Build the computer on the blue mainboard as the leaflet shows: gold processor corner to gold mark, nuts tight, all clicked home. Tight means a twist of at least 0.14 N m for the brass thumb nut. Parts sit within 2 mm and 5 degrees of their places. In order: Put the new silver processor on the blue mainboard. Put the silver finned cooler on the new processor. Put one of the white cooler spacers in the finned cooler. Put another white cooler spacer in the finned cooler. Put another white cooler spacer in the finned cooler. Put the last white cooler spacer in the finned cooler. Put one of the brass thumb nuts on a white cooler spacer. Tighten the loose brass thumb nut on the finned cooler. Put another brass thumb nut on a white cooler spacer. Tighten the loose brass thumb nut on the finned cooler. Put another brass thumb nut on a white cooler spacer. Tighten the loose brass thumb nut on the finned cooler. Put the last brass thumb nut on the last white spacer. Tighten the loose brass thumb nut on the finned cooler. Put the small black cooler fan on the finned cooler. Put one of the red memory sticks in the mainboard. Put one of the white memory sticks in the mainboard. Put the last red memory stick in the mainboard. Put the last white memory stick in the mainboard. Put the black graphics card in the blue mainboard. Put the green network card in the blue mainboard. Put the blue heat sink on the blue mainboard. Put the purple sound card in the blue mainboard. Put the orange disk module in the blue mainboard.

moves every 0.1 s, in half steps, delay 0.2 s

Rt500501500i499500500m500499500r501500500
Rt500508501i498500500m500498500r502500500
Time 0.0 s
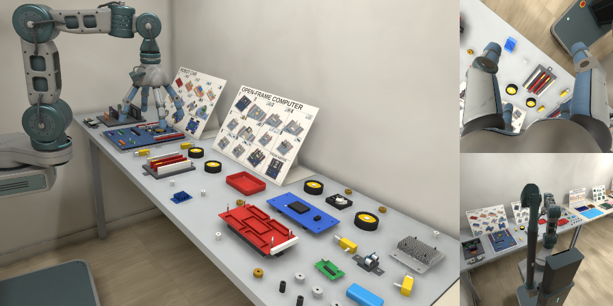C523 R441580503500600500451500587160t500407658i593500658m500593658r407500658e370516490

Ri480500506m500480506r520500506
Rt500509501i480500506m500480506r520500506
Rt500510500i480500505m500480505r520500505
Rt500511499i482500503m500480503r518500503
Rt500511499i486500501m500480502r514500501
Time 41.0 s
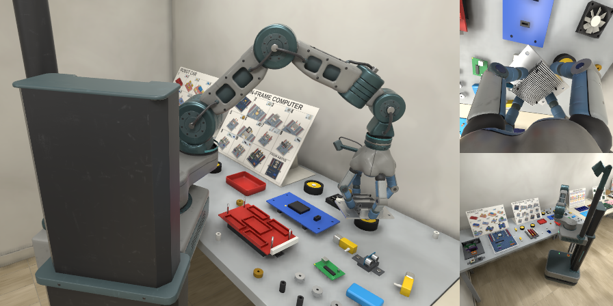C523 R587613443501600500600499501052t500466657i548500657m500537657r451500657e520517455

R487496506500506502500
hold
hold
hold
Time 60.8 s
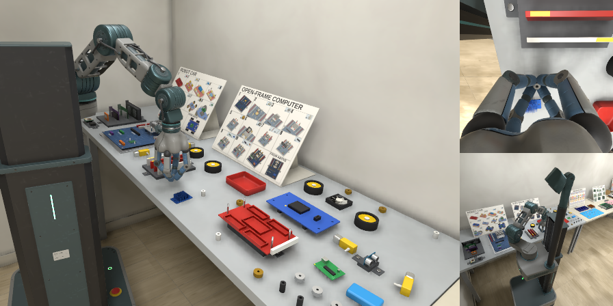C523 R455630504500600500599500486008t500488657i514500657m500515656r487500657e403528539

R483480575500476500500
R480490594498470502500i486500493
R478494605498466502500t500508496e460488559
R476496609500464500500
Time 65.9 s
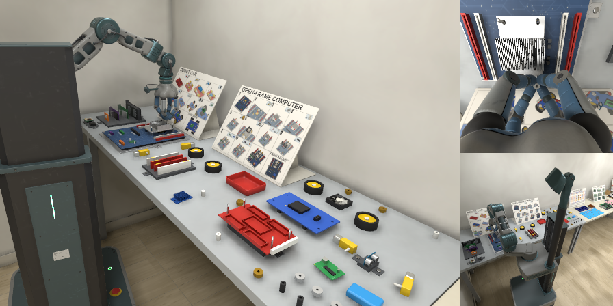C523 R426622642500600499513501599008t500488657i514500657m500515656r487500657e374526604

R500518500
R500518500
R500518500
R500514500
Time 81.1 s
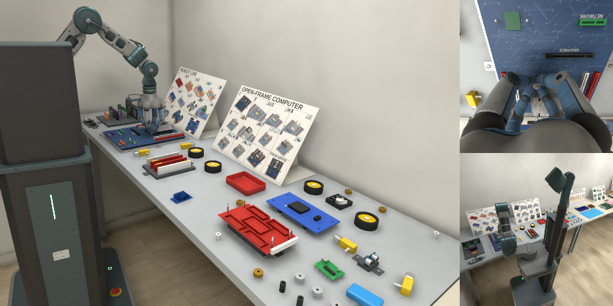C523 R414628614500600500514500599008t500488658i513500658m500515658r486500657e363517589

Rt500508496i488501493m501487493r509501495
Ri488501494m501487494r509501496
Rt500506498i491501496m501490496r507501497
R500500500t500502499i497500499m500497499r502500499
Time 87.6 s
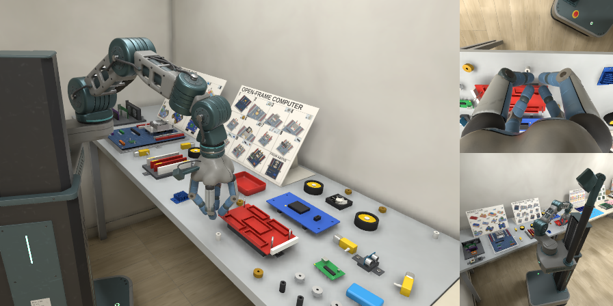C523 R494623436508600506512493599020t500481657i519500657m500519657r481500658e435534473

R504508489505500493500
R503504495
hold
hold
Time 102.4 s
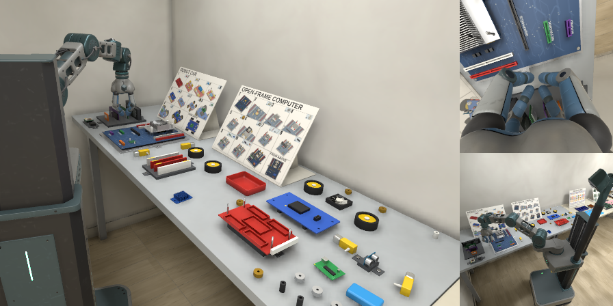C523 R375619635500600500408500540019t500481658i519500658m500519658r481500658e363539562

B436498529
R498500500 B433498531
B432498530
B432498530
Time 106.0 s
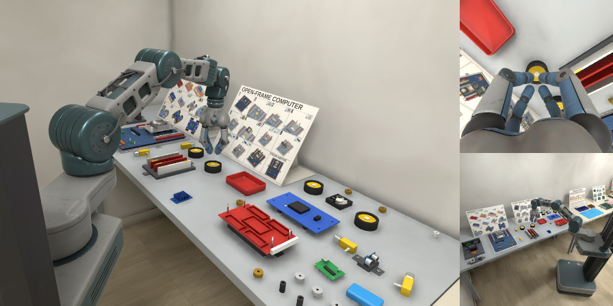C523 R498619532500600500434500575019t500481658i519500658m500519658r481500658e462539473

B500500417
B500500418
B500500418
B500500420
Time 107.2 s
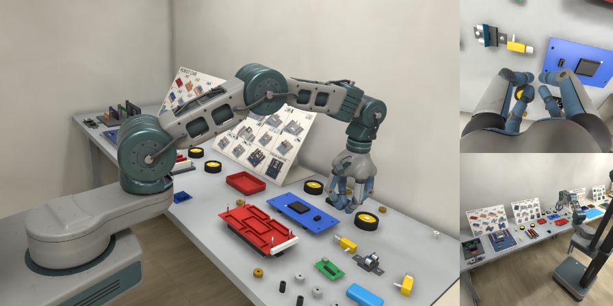C523 R584619445500600500496500600019t500481658i519500658m500519658r481500658e516539425

R498500502 B499499457
B500499462
B500499468
B500499475
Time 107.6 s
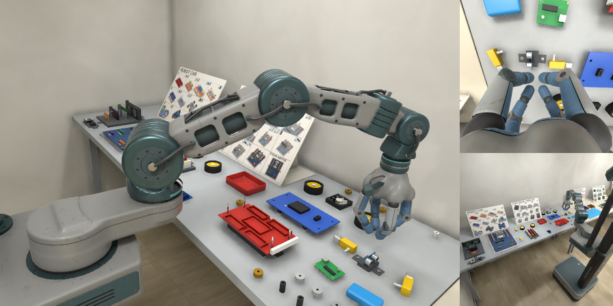C523 R594619416500600500513500599019t500481658i519500658m500519658r481500658e524539406

B500499481
R500500502 B500499487
B500499493
R498500502 B503499498
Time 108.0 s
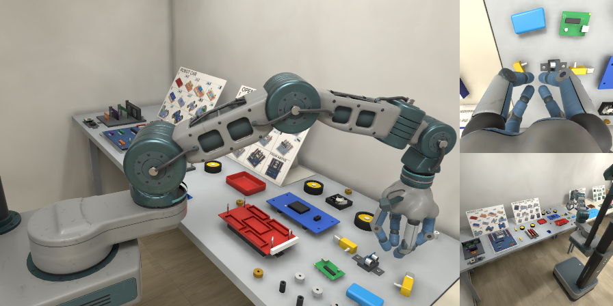C523 R597619404500600500520500598019t500481658i519500658m500519658r481500658e526539400

B512499500
B525499502
B538500507
B548500511
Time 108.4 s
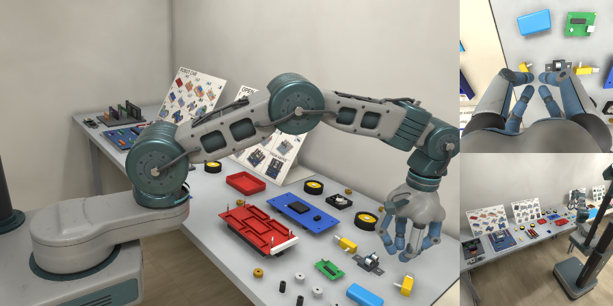C523 R600618401500600500522500597019t500481658i519500658m500519658r481500658e532539400

B555501509
B559501508
B560501506
B558501505
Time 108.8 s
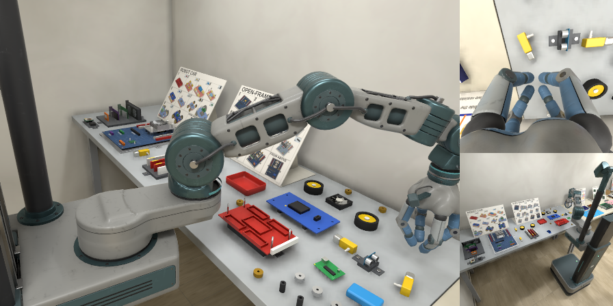C523 R616619412500600500522500598019t500481658i519500658m500519658r481500658e546539410

B552501505
B543501504
B532501503
B520501502
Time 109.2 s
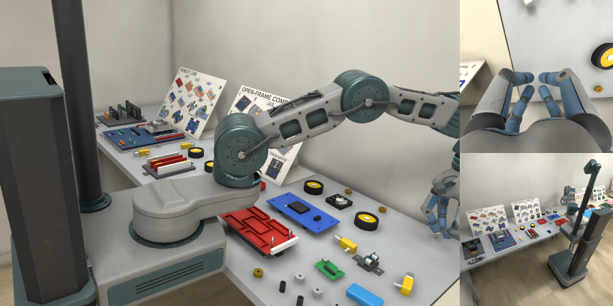C523 R640619428500600500521500598019t500481658i519500658m500519658r481500658e571539426

hold
hold
hold
hold
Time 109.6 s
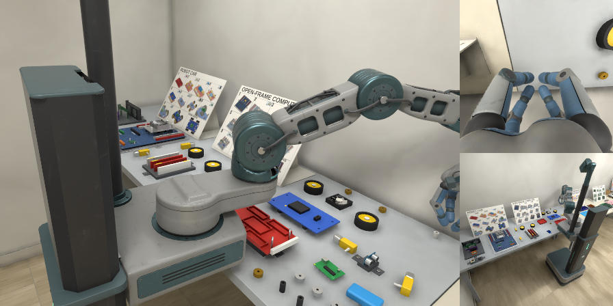C523 R646619433500600500520500598019t500481658i519500658m500519658r481500658e575539430

hold
hold
hold
hold
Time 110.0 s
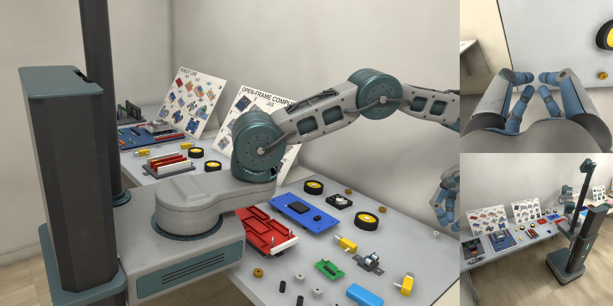C523 R646619433500600500521500598019t500481658i519500658m500519658r481500658e575539430

hold
R500498512500498500500 B500500500
R502498528500496500500
R503498546500492500500
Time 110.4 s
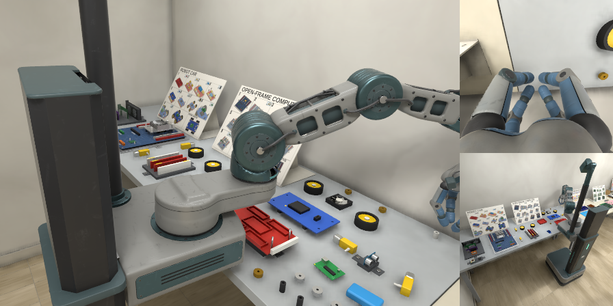C523 R646619432500600500521500598019t500481658i519500658m500519658r481500658e575539429

R502496554500492500500
R501496544500494500500
R500498526500496500500
R502500512
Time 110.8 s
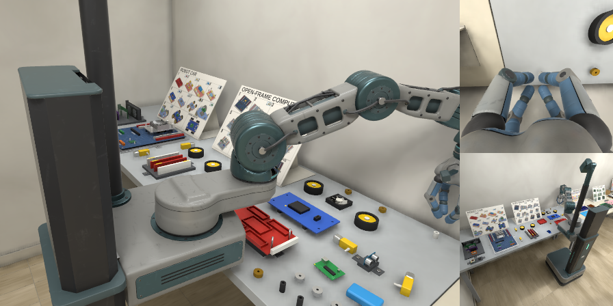C523 R646618443500600500515500599019t500481658i519500658m500519658r481500658e575541434

hold
hold
hold
R497486496
R493474493
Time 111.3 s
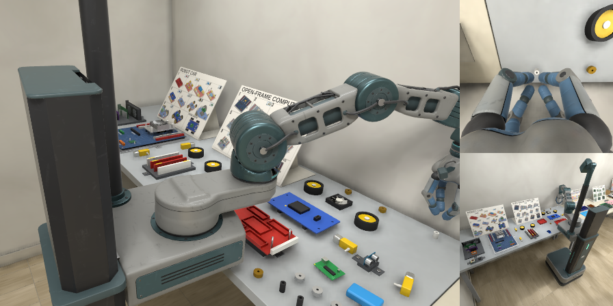C523 R646618445500600500514500599019t500481658i519500658m500519658r481500658e576542435

R489458492
R486450490
R489460492
R493476495
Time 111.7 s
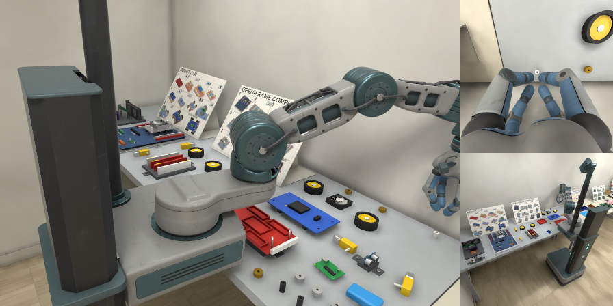C523 R645611443500600500515500599019t500481658i519500658m500519658r481500658e573536434

R496490499
hold
R500498500
hold
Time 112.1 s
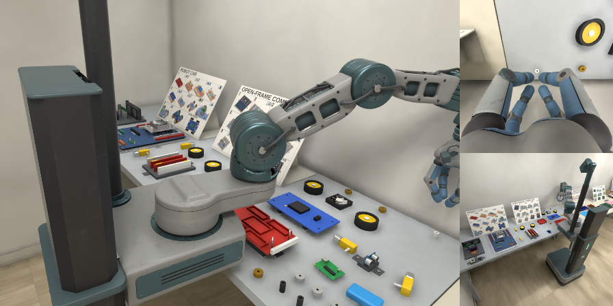C523 R643607442500600500514500599019t500481658i519500658m500519658r481500658e572534434

hold
hold
R502510502t500496500i504500500m500505500r495500500
R505524505502500498500
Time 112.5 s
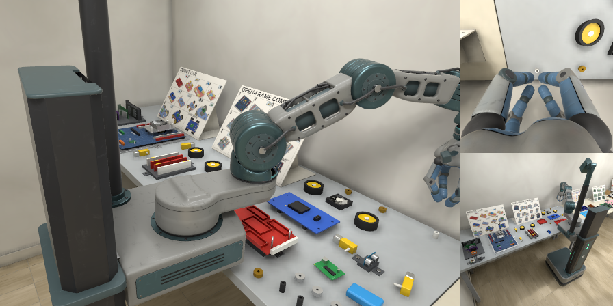C523 R643607442500600500514500599019t500481658i519500658m500519658r481500658e572535434

R509548509503498495500m500504500r496500500
R512568512503498495500
R514586512503500495500
R514594512505500495500
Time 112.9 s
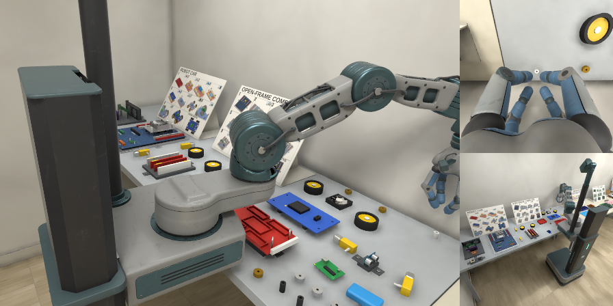C523 R645616444502600501514498599028t500477658i523500658m500523658r477500658e574538434

R509584507503500495500
R504564501
R502540502
R500522500
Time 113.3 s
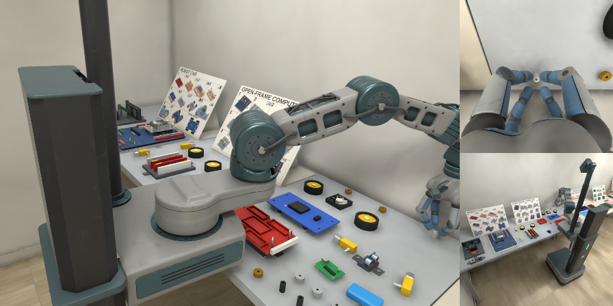C523 R647634446504600503513496599028t500477658i523500658m500523658r477500658e577545435

R500508500
R500504500
hold
hold
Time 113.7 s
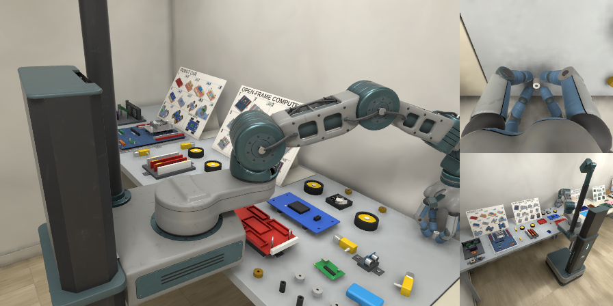C523 R647637446505600503514496599028t500477658i523500658m500523658r477500658e577547435

Rt500506500i494500500m500495500r506500500
R500500500
Rt500506500m500495500
Rt500506500i494500500m500495500r506500500
Rt500506500i494500500m500495500r506500500
Rt500506500i494500500m500495500r506500500
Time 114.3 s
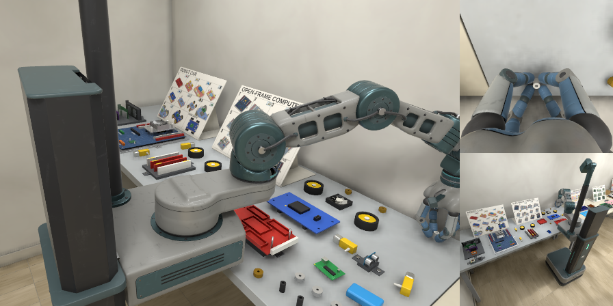C523 R647637446505600503514496599018t500482658i518500658m500519658r482500658e577547435

Rt500502499i498500499m500499499r502500499
Rt500504497i493500496m500493496r507500496
Rt500508495i487500493m500487493r513500493
Rt500510494i484500491m500484491r516500491
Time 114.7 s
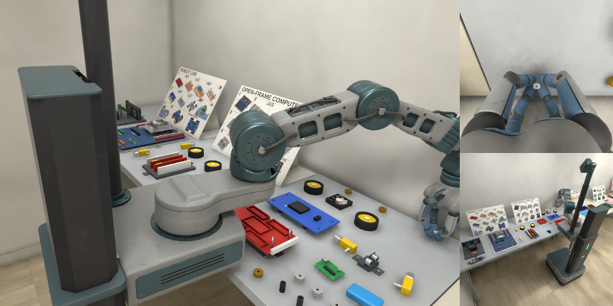C523 R647637446505600503514496599011t500487658i515500658m500517658r485500659e577547435

R500494500m500485492
R500484500
R498464500e490486503
R498442498e486476502
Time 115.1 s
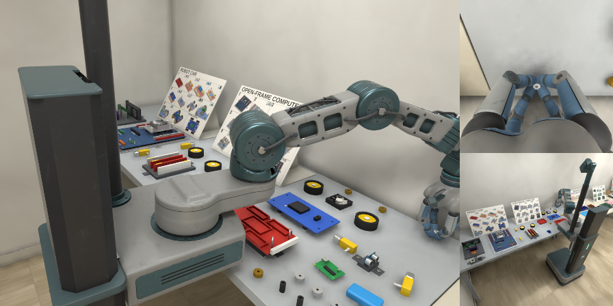C523 R647636446505600503514496599008t500488657i513500657m500515657r486500657e577546435

R488436498
R471444494500498500500
R444460490498496502500
R415476489497494505500
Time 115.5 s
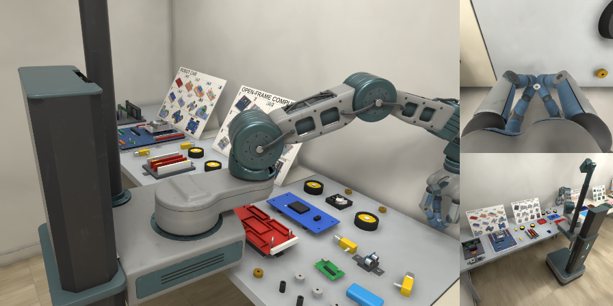C523 R645625445505600504513496599008t500488657i513500657m500515657r486500657e572538435

R395486486497492505500
R384490481497492505500
R382490482497492505500
R388492483497492505500
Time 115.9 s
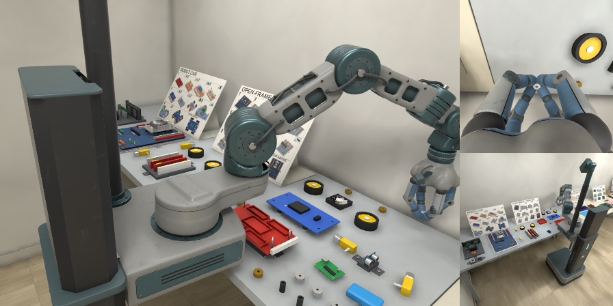C523 R627620443503600502509497600008t500488657i513500657m500515657r486500657e557522437

R405492484497492505500
R425494487
R448496492499496504500
R469498495
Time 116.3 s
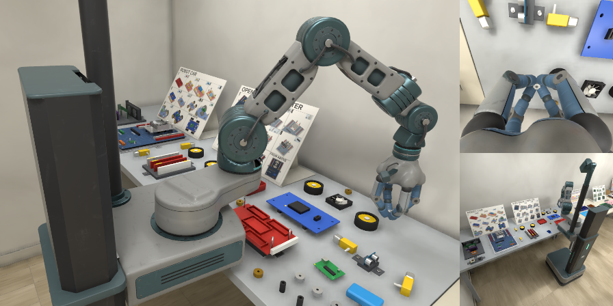C523 R604618439502600501503499600008t500488657i513500657m500515657r486500657e542512438

R486500498
hold
R500500500
hold
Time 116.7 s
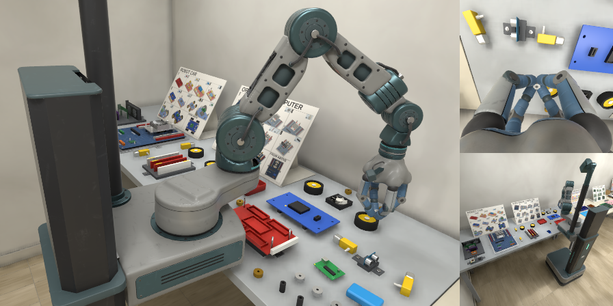C523 R598618438500600500502499600008t500488657i513500657m500515657r486500657e539511438

hold
B500500502
Rt500508496 B499500507
B498500514
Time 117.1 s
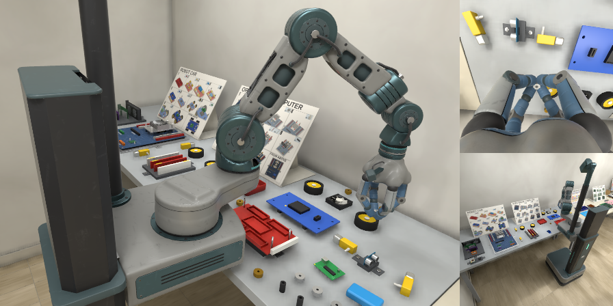C523 R598617439500600500502500600008t500488657i513500657m500515657r486500657e539511438

B498500522
B497500529
R500500502 B496500536
B495500543
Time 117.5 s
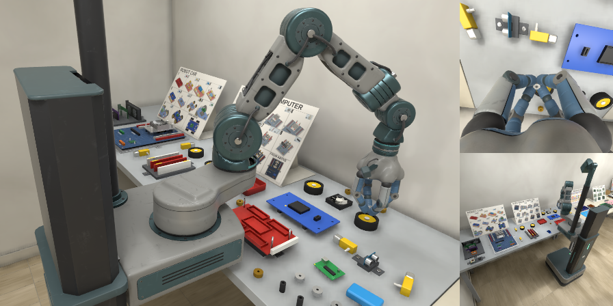C523 R595618446500600500496500600008t500488657i513500657m500515657r486500657e536511442

R498500502 B494500549
B494500554
B493500559
B492500564
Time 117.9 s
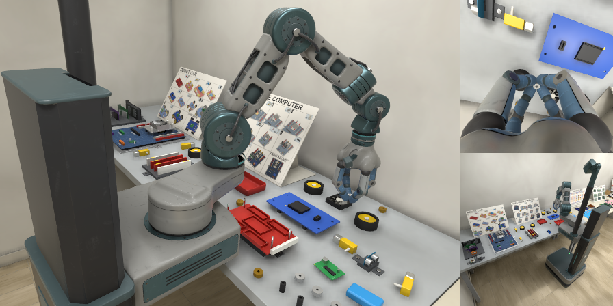C523 R586618461500600500483500599008t500488657i513500657m500515657r486500657e530511448

B492500568
B492499573
R500500502 B491499576
B491499579
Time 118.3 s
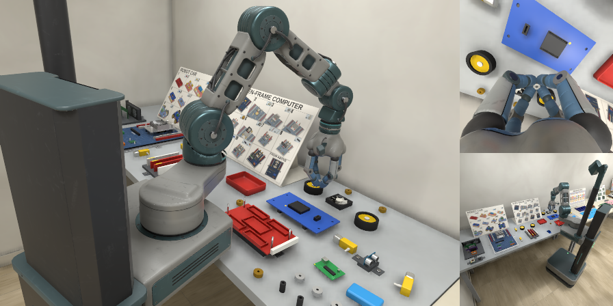C523 R566618484500600500461500592008t500488657i513500657m500515657r486500657e512511460

Ri484500491 B490499580
R500500500500498500500 B490499582
B490499583
B491499583
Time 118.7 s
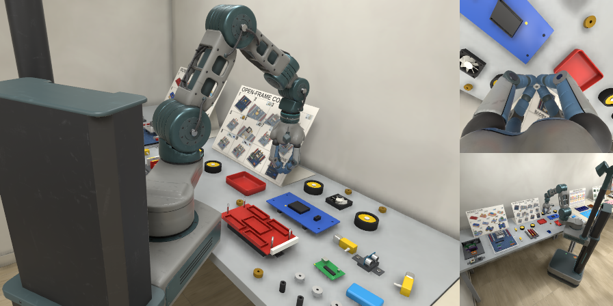C523 R539618503500600500439500580008t500488657i513500657m500515657r486500657e493511467

B491499582
B491499580
B490499578
B491499575
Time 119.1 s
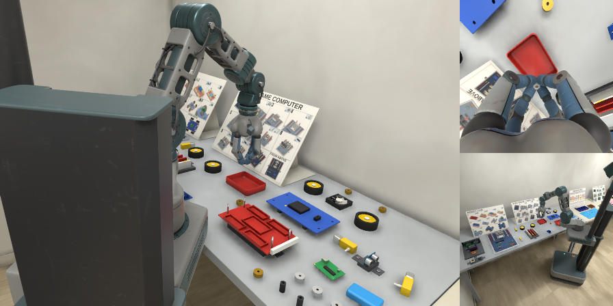C523 R511618515500600500423500564008t500488657i513500657m500515657r486500657e477511469

B492499572
B492499569
B492499564
B493499559
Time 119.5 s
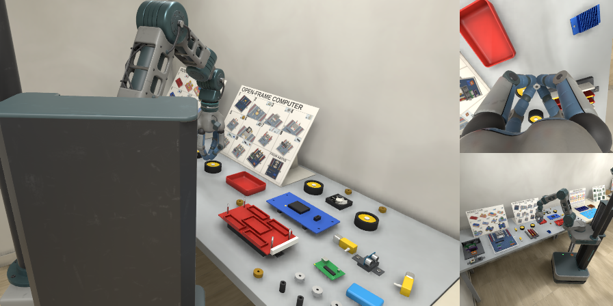C523 R476618520500600500409500542008t500488657i513500657m500515657r486500657e453511466

R502500500 B494499553
B495499548
Rt500507497r516501491 B495500541
B496500535
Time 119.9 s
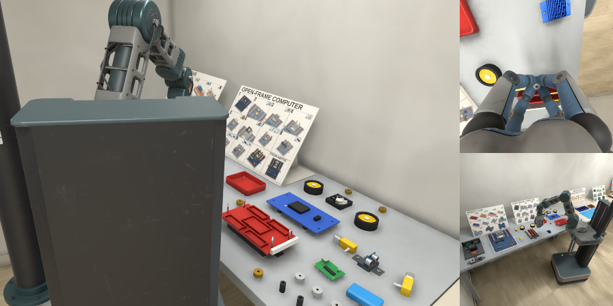C523 R454617518500600500403500526008t500488657i513500657m500515657r486500657e439511461

R502500500 B497500529
R502500502500502500500 B497500522
B498500515
R502500500 B499500507
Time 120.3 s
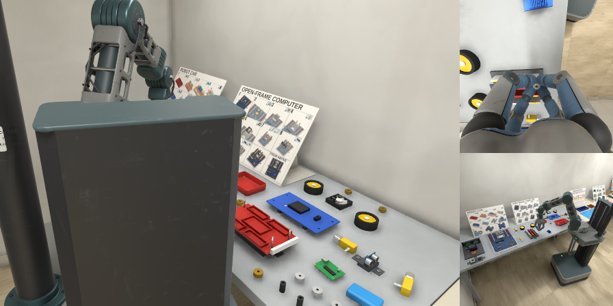C523 R442618515500600500402500518008t500488657i513500657m500515657r486500657e433511457

B503500501
B512500497
B524500495
B535500494
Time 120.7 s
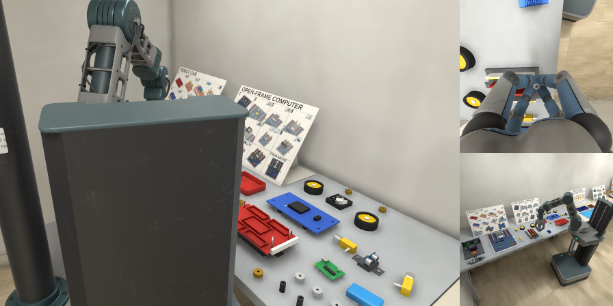C523 R440617516500600500402500517008t500488657i513500657m500515657r486500657e431511458

B544500493
B551499492
B558499490
B562499490
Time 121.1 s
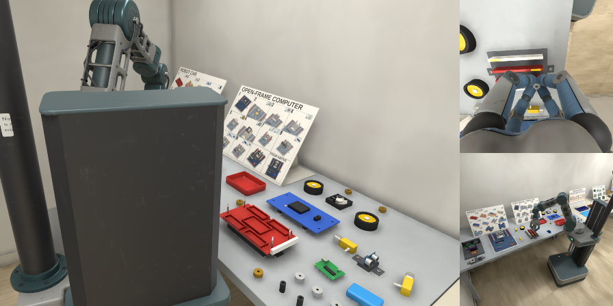C523 R437617531500600500402500519008t500488657i513500657m500515657r486500657e428511471

B564499489
B564499488
B562499489
B557499490
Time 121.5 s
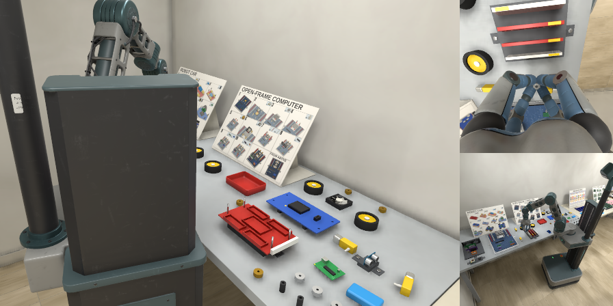C523 R432617558500600500403500523008t500488657i513500657m500515657r486500657e420511497

B550500491
B541500494
B532500494
R502498498 B521500495
